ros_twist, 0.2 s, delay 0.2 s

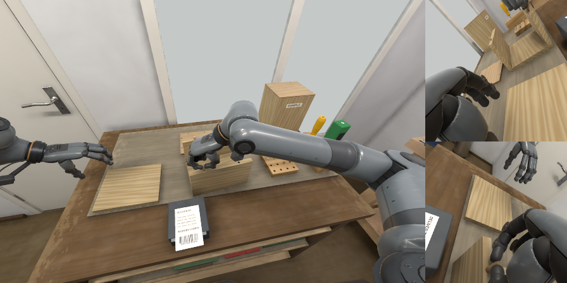R 451 -24 163, 0 0 -100, 30 95 -1, 0, tips 17 35 108, 24 53 109, 6 45 63, -14 43 56. L 525 352 133, 10 -24 -97, -36 90 -26, 85, tips 17 4 123, 28 -97 125, 6 -98 125, -17 -97 122. Base. Head -8 43. Camera 132 -11 575, 73 -10 -68, -14 -99 0

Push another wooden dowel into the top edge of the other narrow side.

right_twist: {linear: {x: 0.000, y: 0.001, z: -0.040}, angular: {x: 0.00, y: 0.00, z: 0.00}}
right_gripper: {position: 0.000}
right_thumb: {thumb_x: 0.005, thumb_y: 0.015, thumb_z: -0.013}
right_index: {index_x: 0.000, index_y: -0.012, index_z: -0.009}
right_middle: {middle_x: 0.000, middle_y: 0.000, middle_z: 0.000}
right_ring: {ring_x: 0.000, ring_y: 0.000, ring_z: 0.000}
left_twist: {linear: {x: 0.000, y: 0.000, z: 0.000}, angular: {x: 0.00, y: 0.00, z: 0.00}}
left_gripper: {position: 0.085}
left_thumb: {thumb_x: 0.000, thumb_y: 0.000, thumb_z: 0.000}
left_index: {index_x: 0.000, index_y: 0.000, index_z: 0.000}
left_middle: {middle_x: 0.000, middle_y: 0.000, middle_z: 0.000}
left_ring: {ring_x: 0.000, ring_y: 0.000, ring_z: 0.000}
cmd_vel: {linear: {x: 0.000, y: 0.000}, angular: {z: 0.00}}
head: {pan: 0.00, tilt: 0.00}
